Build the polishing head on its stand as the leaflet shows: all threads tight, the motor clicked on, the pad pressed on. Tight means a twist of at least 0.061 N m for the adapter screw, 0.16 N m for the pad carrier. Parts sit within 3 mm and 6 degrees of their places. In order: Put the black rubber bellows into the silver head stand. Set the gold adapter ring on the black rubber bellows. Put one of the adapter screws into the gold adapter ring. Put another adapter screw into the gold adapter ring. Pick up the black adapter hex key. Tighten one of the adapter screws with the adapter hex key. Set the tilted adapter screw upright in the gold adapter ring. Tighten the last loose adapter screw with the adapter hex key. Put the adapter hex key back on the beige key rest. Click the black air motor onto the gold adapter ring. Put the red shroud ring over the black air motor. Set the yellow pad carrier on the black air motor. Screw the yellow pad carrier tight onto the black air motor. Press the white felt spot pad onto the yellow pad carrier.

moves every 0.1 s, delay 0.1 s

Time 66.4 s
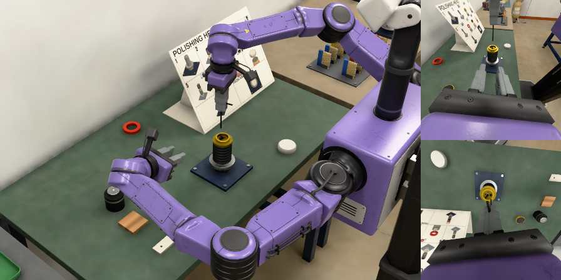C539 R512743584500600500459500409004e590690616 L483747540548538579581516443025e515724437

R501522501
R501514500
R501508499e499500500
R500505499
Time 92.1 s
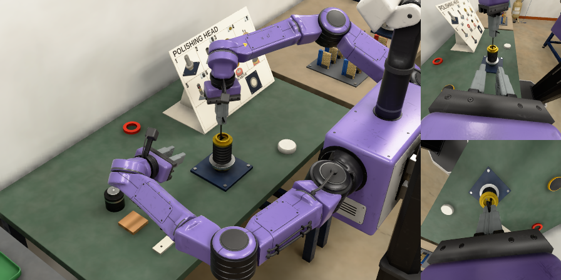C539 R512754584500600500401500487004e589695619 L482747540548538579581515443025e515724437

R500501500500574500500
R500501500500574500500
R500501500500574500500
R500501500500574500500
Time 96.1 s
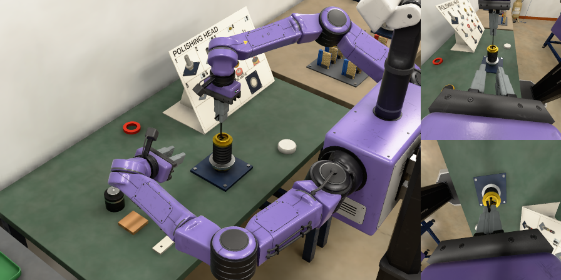C539 R512751584500600500409500540004e589694618 L482747540548538579581515443025e515724437

R500501500500427500500
R500501500500427500500
R500502500500427500500
R500502500500428499500
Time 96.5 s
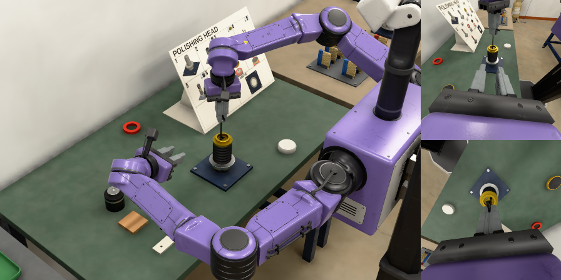C539 R512752584500600500410500457004e589694618 L482747540548538579581515443025e515724437

R500502501500436499500
R500502500500448500500
R500503500500467500500
R501504500500483500500
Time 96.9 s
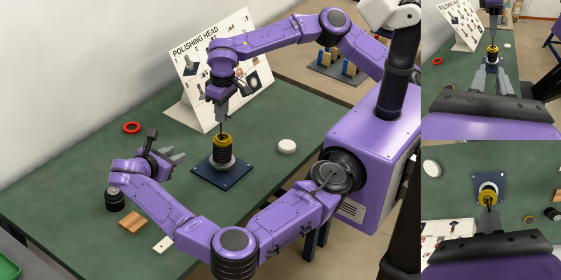C539 R512752584500600500451500413004e589694618 L482747540548538579581515443025e515724437

R501505500
R500504500
hold
hold
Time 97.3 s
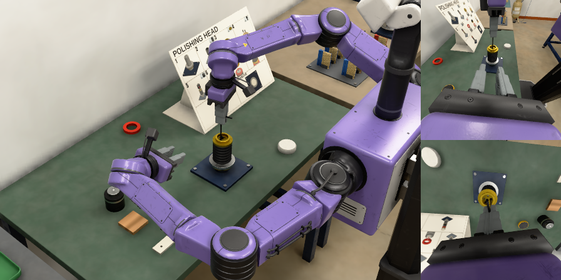C539 R512754584500600500459500409004e589695618 L482747540548538579581515443025e515724437

R500501500500515500500
R501501500500531500500
R501501500500550500500
R501501500500562500500
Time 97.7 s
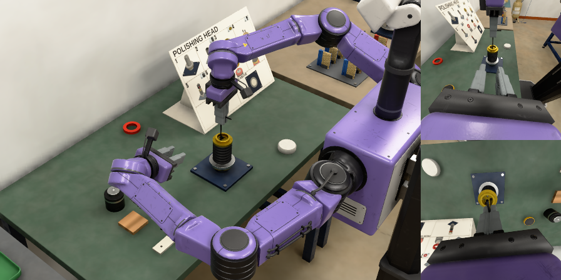C539 R512754584500600500441500419004e589695618 L483747540548538579581515443025e515724437

R500501500500570500500
R500501500500574500500
R500501500500574500500e500498499
R500501500500574500500
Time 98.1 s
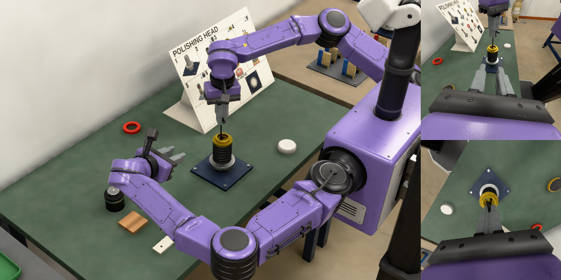C539 R512754584500600500400500497004e589695619 L483747540548538579581515443025e515724437

R500501500500574500500
R501501500500574500500
R501501500500574500500
R500501500500573500500
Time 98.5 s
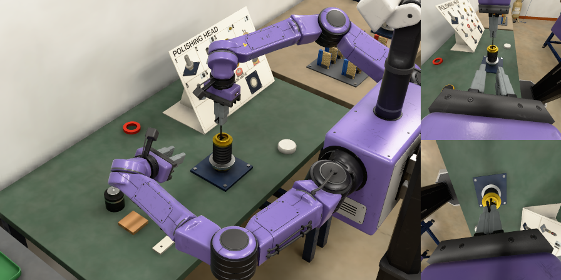C539 R512754584500600500426500567004e589695618 L482747540548538579581515443025e515724437

R500501500500573500500
R500501500500573500500
R500501500500574500500
R500501500500574500500
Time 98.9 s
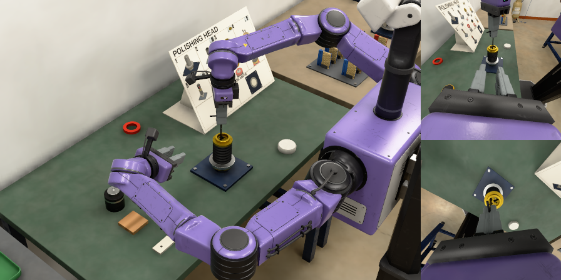C539 R512754584500600500513500599004e589696619 L483747540548538579581515443025e515724437

R500501501500574500500
R500501501500574500500
R500501501500574500500
R500501501500573499500
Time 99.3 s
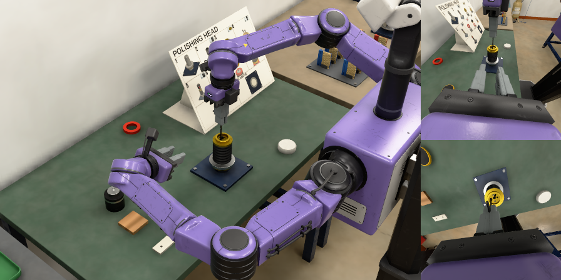C539 R512754584500600500578500563004e589696619 L483747540548538579581515443025e515724437

R500501501500573499500
R500501501500573500500
R501501500500574500500
R501501500500574500500
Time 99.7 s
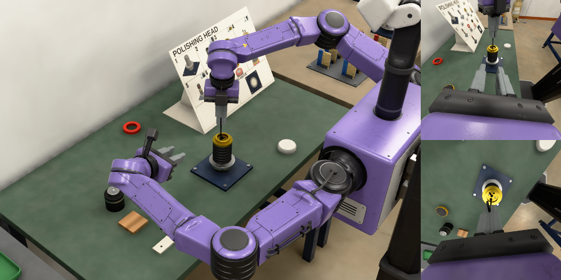C539 R512754584500600500596500471004e588697620 L483747540548538579581515443025e515724437

R501501500500574500500
R500501500500572499500e500500499
R500501501500564500500
R500501501500553500500
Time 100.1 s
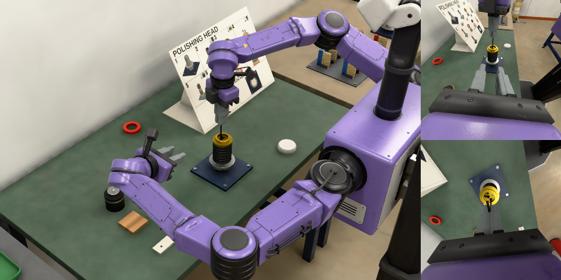C539 R512754584500600500551500414004e588698620 L483747540548538579581515443025e515724437

R500501501500534500500
hold
hold
hold
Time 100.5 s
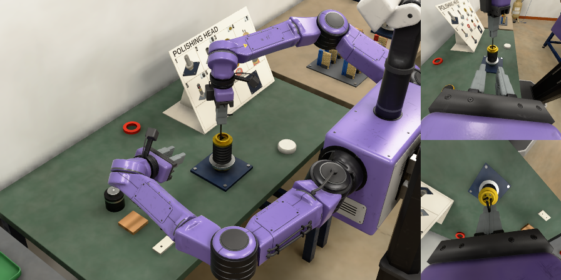C539 R512754584500600500515500401004e588697620 L483747540548538579581515443025e515724437

hold
R500500501500493500500
R500500501500488500500
R500500501500488500500
hold
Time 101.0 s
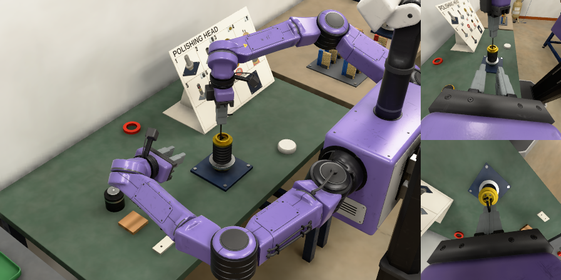C539 R512754584500600500520500402004e588697620 L483747540548538579581515443025e515724437

hold
hold
R500494500
R501487500 L501500502500499500500
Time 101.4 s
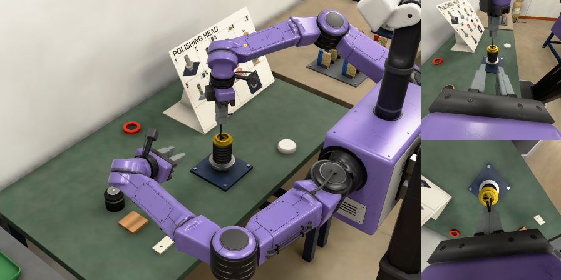C539 R512754584500600500526500403004e588697620 L482747540548538579581515443025e515724437

R502477501500498500500 L506502510499495499500
R508471503500496500500 L512504520498489499496
R524474512500487500500 L519506530497484498500
R544481521500477500500 L523506537496481497494
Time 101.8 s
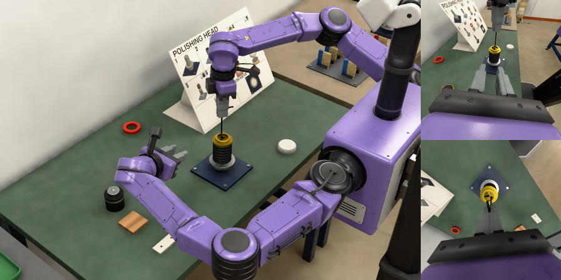C539 R515745585500600500531500405004e591693621 L485748545541539582586514451025e517724435

R558489528500469500500 L526507540495479497500
R565493531500466499500 L526507542495478497500
R565495531500466499500 L525507541496477497500
R561496528500468498500 L524507539496477497496
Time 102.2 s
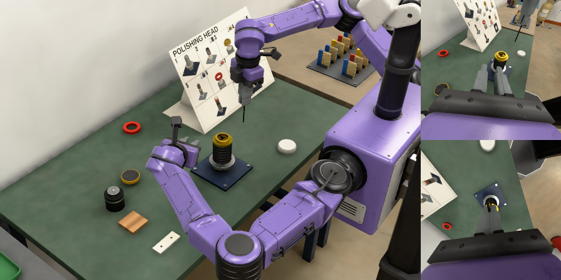C539 R532742594499600500559501420004e604690632 L493750557524543587595508470019e518725435

R549497522500474498500 L524507537496478497500
R537498516500480498500e526500512 L523506536497480497500e485498517
R522499510500488499500e522499508 L523506535497481498500
R511500505 L522506534497481498500
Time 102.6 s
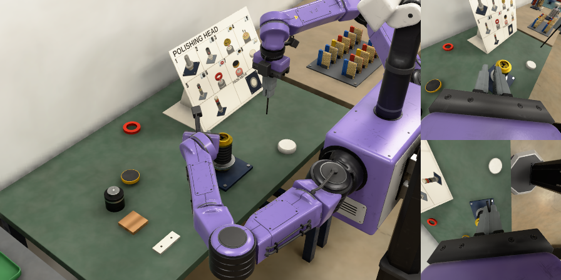C539 R548741601500600500580500440004e620689642 L501753570504547588600504494015e514724438

R504500502500498500500 L522506534497480498495
L523505536497479497500
L522508535497479497500
L519513531498482498500
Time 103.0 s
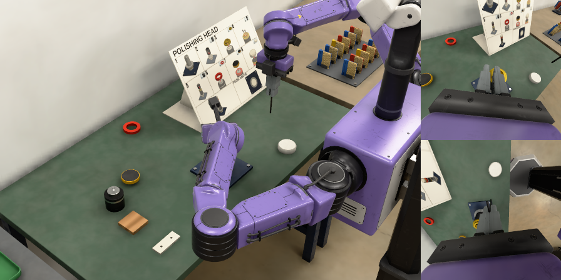C539 R550741602500600500582500443004e623689643 L509756583484552584598501519010e503722455

L514518522499486499500
L508522512
L504520505
hold
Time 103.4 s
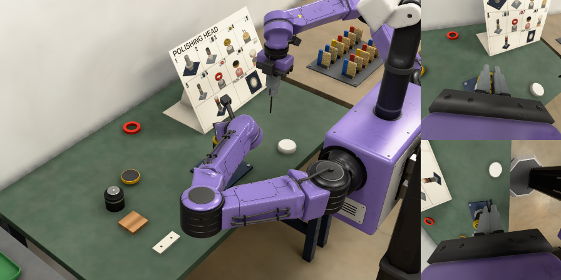C539 R550741603500600500582500443004e623689643 L513762589475553581595500530010e499723465

L500505500
hold
hold
hold
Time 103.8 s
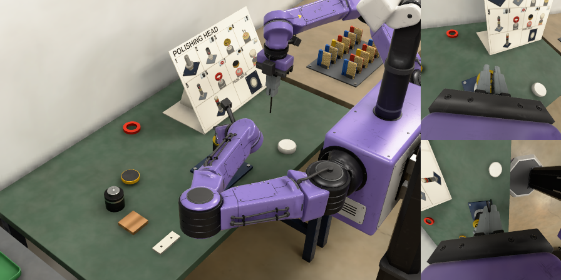C539 R550741602500600500582500443004e623689643 L513764589474553581595500530010e499724466

L500504499499500500500
L500507499498500499500
L501509499
L500507500
hold
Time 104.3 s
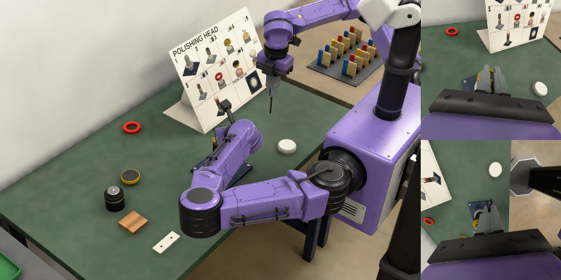C539 R550741602500600500582500443004e623689643 L513766589475554580595500530010e499725467

L500502500
hold
hold
hold
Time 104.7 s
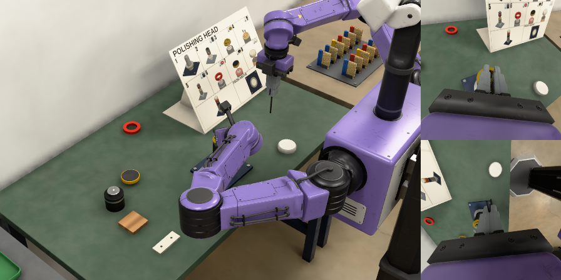C539 R550741602500600500582500443004e623689643 L513767589475554580595500530010e499725467

hold
L500501500
L500502500
hold
L500502500
L500502500
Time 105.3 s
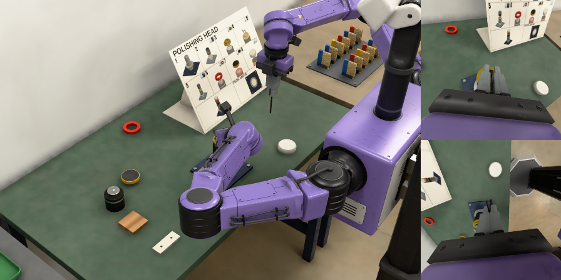C539 R550741602500600500582500443004e623689643 L513768589475554580595500530010e499725467

hold
hold
L500501500
hold
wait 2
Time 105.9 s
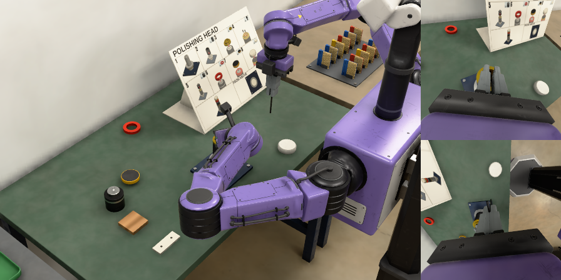C539 R550741602500600500582500443004e623689643 L513768589475554580595500530010e498726467

L499501500498500500500
L499501501497500499500
L499501501497500499500
hold
L499501500499500500500
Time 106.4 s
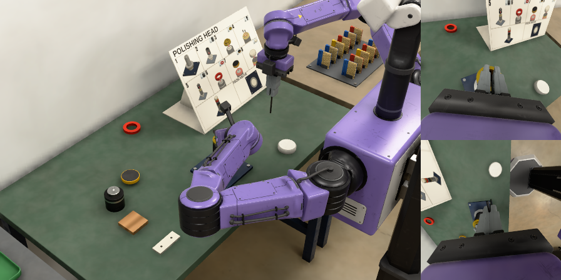C539 R550741602500600500582500443004e623689643 L513768589475557578595500530010e498725468

hold
hold
hold
L499501500500500500497
hold
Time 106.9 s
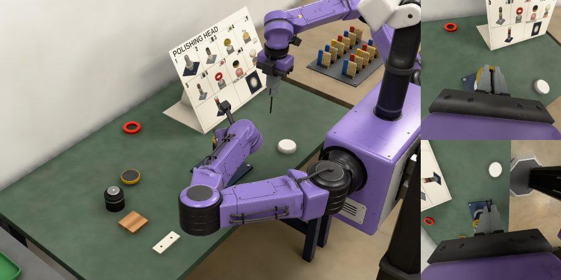C539 R550741602500600500582500443004e623689643 L513768589475557578595500530009e498724468

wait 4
L500497500
L501494500
L501491500
L501491500
